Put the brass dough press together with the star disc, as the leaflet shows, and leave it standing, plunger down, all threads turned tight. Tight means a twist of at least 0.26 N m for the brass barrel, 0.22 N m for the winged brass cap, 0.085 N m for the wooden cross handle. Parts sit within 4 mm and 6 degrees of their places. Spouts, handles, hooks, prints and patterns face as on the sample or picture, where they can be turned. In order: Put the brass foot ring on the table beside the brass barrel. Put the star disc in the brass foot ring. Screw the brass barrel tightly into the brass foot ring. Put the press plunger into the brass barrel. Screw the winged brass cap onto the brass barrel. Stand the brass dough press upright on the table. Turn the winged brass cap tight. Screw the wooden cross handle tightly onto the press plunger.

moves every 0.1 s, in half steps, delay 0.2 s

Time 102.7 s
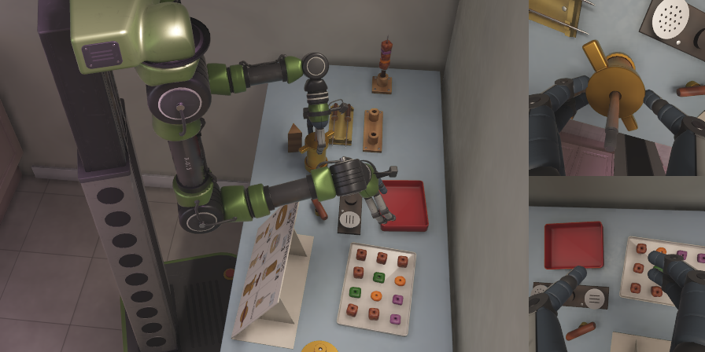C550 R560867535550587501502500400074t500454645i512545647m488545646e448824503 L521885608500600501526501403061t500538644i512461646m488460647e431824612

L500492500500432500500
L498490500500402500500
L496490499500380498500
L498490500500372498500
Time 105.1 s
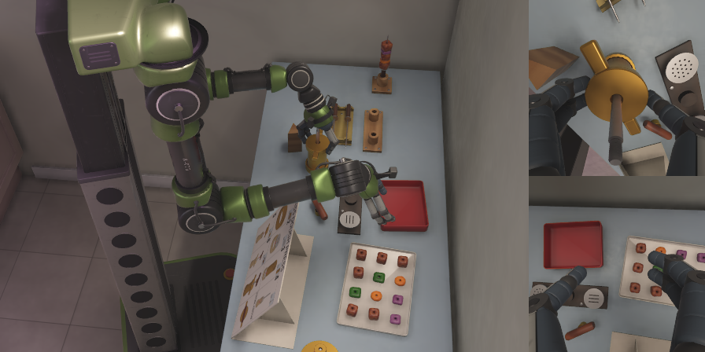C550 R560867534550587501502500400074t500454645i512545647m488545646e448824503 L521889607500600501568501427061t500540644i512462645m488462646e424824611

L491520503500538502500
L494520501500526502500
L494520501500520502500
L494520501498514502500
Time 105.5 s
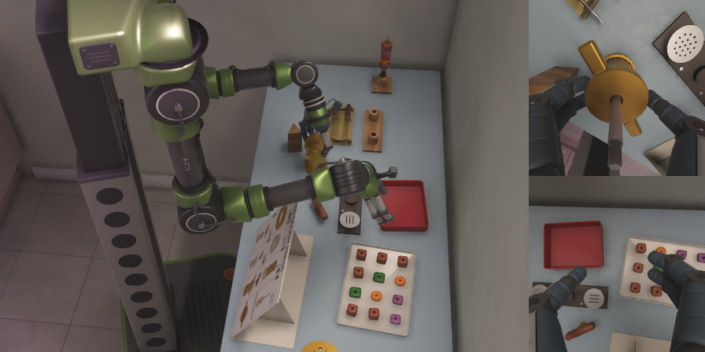C550 R560867534550587501502500400074t500454645i512545647m488545646e448824503 L520889608500600501549501413061t500540644i512462646m488462646e427824611

L494520501498512502500
hold
hold
hold
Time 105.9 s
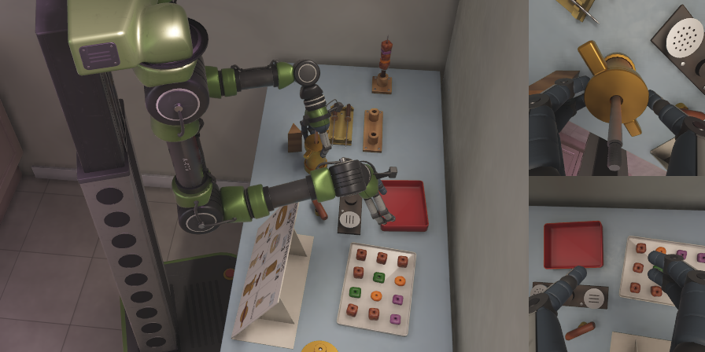C550 R560867534550587501502500400074t500454645i512545647m488545646e448824503 L520889608500600501544501410061t500540644i512462645m488462646e428824611

L494510501500502500500t500474495i500521497m500520497
L496502499500500500500t500492499i500506500m500506500
L496500499t500501500i500499500m500499500
L496498499t500502500i500498500m500498500
L496478499t500503500i500497500m500497500
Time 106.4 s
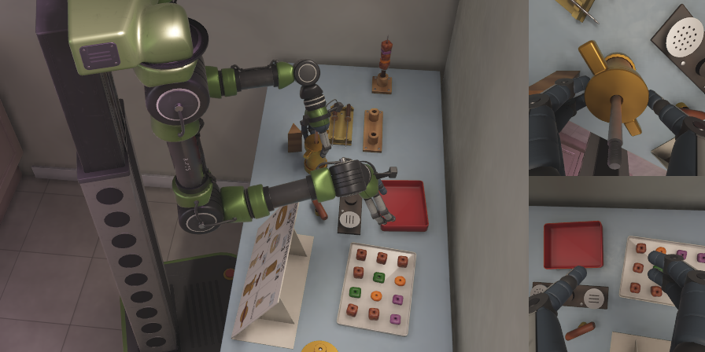C550 R560867535550587501502500400074t500454645i512545647m488545646e448824503 L520889608500600501544501410063t500541644i512461646m488461646e427824611

L496450499t500503500i500496500m500496500
L498414500t500509501i500491501m500491501
L496392499t500507501
L497392493501506496500
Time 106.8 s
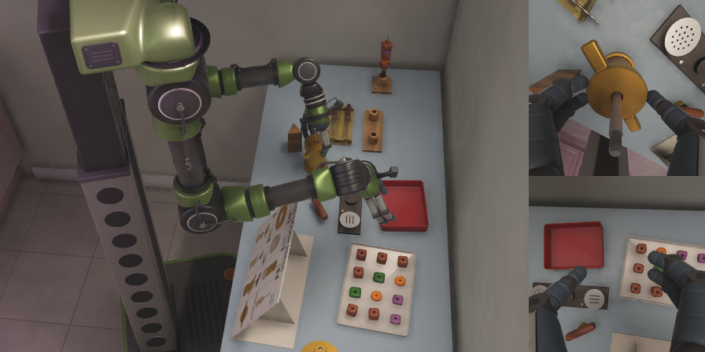C550 R561867535550587501502500400074t500454645i512545647m488545646e448824503 L520884608500600501544501410071t500545644i512457646m488457646e427824611

L496408487501514492500
L495450477502524488500
L492488470504534484500
L491516464505540481500
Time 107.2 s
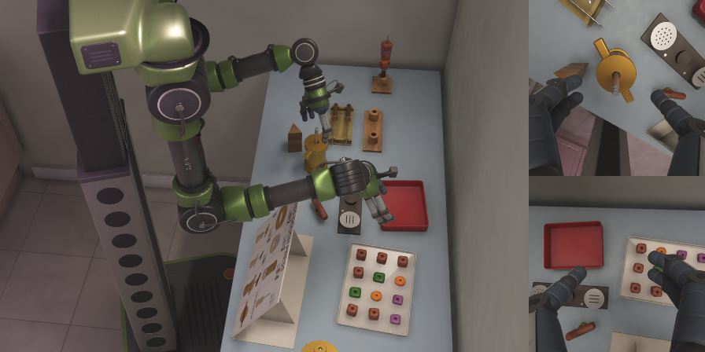C550 R560867535550587501502500400074t500454645i512545647m488545646e448824503 L520867606503600501540500408083t500551645i512451647m488451647e426824611

L493524465503542480500
L495526465503544482500
L497526465502544486500
L497524465502546488500
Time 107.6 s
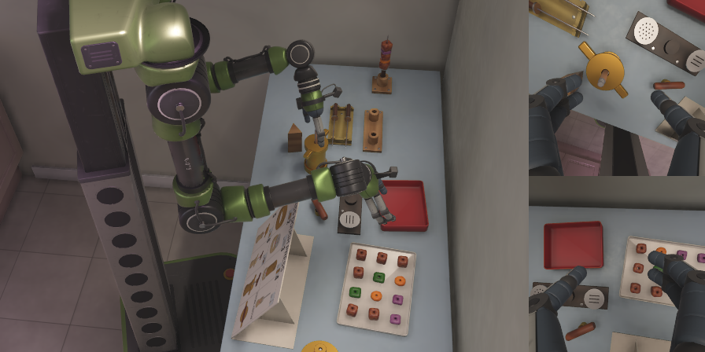C550 R560867535550587501502500400074t500454645i512545647m488545646e448824503 L519869601514599502518499402083t500551645i512451647m488451647e423824611

L499522467499546492500
L501520470499546494500
L501518470499546496500
L503520470498548498500i500501500m500502500
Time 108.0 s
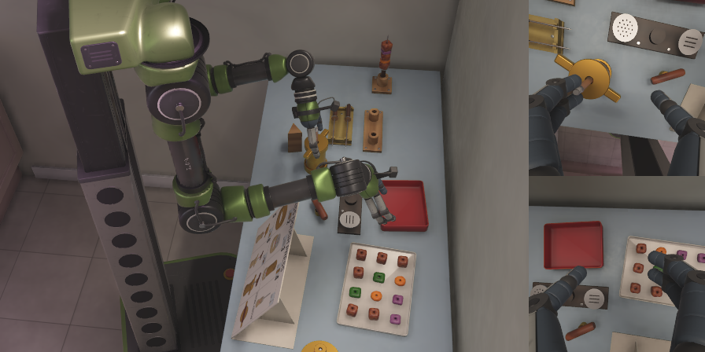C550 R560867535550587501502500400074t500454645i512545647m488545646e448824503 L519873595520598498491500400084t500551645i512450647m488450647e424824611

L503522468498548498500i500502500m500504500
L506524464498548500500i500503500m500506501
L504522462498548500500
L503520458496548497500i500503500m500504501
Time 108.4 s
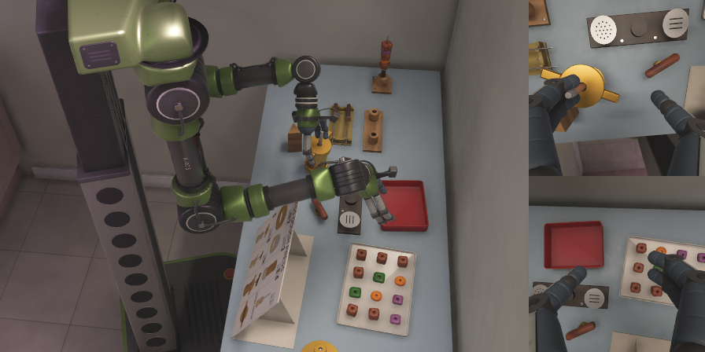C550 R560867535550587501502500400074t500454645i512545647m488545646e448824503 L520876590521597492464501407085t500551645i512449647m488448646e429824611

L499522453494548497500m500504500
L498522445493546495500m500503500
L500524437493546495500
L501528431491544493500i500499500m500499500
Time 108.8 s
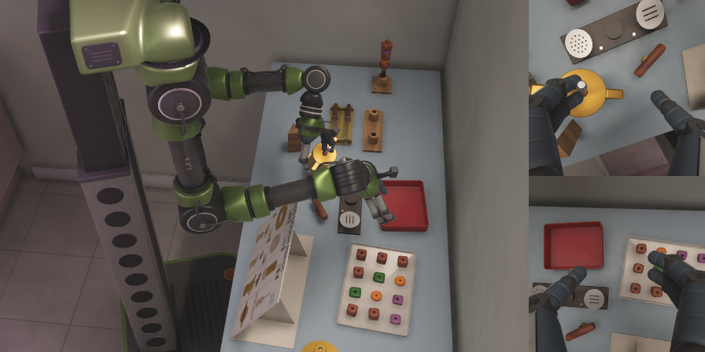C550 R561867535550587501502500400074t500454645i512545647m488545646e448824503 L520880582519597485439500421082t500551645i512451646m488452647e435824610

L499534431489544492500m500496500
L497542443489542490500m500493500
L497546457489540492500m500492500
L498544473491532493500m500497500
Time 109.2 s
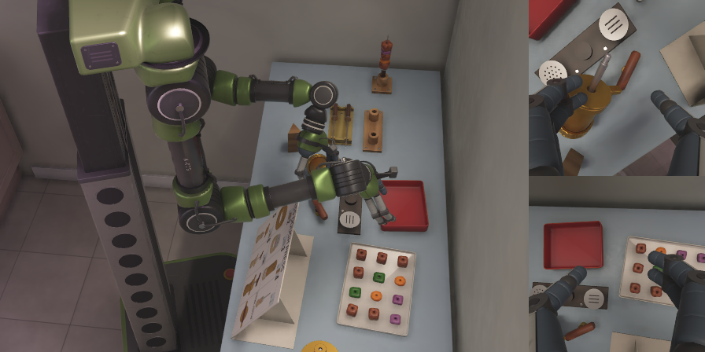C550 R560867534550587501502500400074t500454645i512545647m488545646e448824503 L521886569518595473418499442082t500551645i512451646m488452647e440823608

L498538488493524495500m500499500
L499524496m500501500
L498512500498506498500
hold
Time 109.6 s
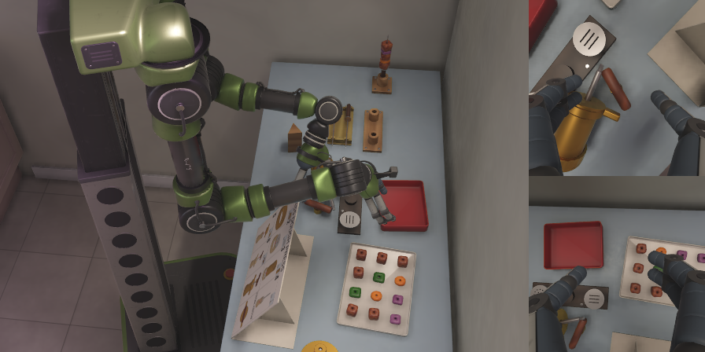C550 R560867535550587501502500400074t500454645i512545647m488545646e448824503 L520892566516593467410500456084t500551645i512451646m488449647e444822607

hold
hold
hold
hold
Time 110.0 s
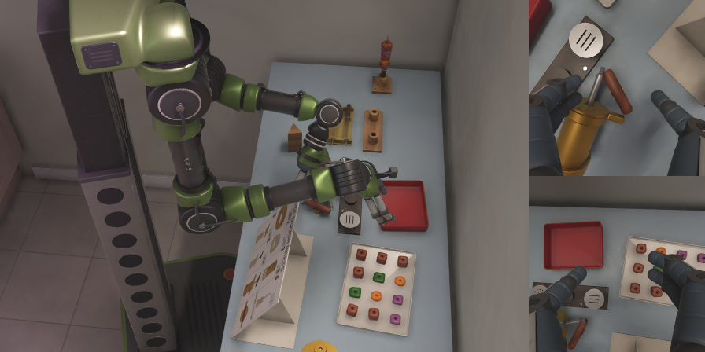C550 R560867535550587501502500400074t500454645i512545647m488545646e448824503 L520893566516593466410500457083t500551645i512451646m488450647e444822607

hold
hold
hold
hold
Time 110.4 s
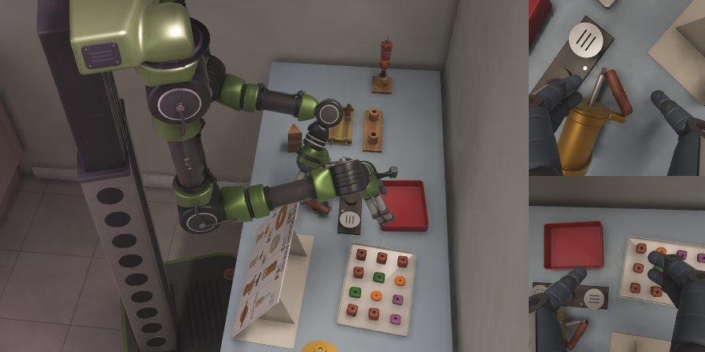C550 R560867535550587501502500400074t500454645i512545647m488545646e448824503 L520893566516593466410500457083t500551645i512451646m488450647e444822607

hold
hold
hold
hold
